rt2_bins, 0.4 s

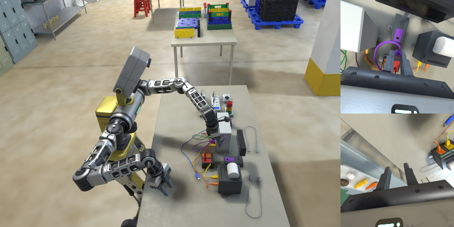R 373 -439 239, 33 0 -94, 29 95 10, 34. L 586 -35 173, 32 0 -95, 15 -99 5, 16. Base. Camera 586 -1123 1208, -20 77 -60, 98 20 -7

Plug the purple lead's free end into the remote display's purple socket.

0 128 128 128 128 128 128 177 166 132 95 146 71 123 255 128 128 128
